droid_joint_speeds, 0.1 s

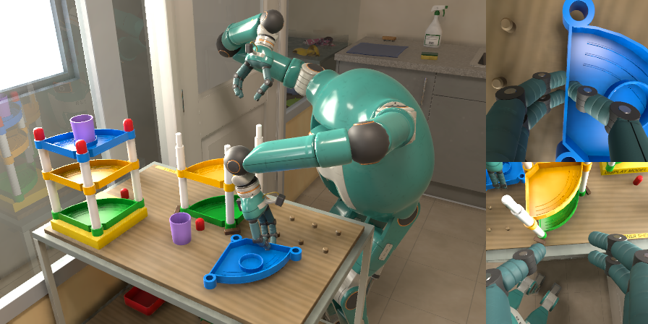R joints 120 66 -41 129 101 -94 152, 382 -66 322, 48 32 -82, 57 -82 1, 45, tips 0 -32 146, 12 31 147, -12 31 146. L joints 115 69 -100 93 -75 91 91, 488 304 50, -23 22 -95, 69 72 0, 0, tips 0 7 145, 12 -7 146, -12 -7 146. Torso joints 426. Base. Camera 891 1166 759, -33 -83 -45, -93 38 -2

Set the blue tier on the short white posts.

[0.00, -0.01, 0.00, 0.00, 0.00, 0.00, 0.00, 0.64, 0.000, 0.000, 0.000, 0.000, 0.000, 0.000, 0.000, 0.000, 0.000, 0.18, 0.05, 0.10, 0.05, -0.04, 0.22, -0.48, 1.00, 0.000, -0.013, -0.014, 0.000, 0.010, -0.010, 0.000, 0.014, -0.008, 0.000, 0.000, 0.000, 0.00]
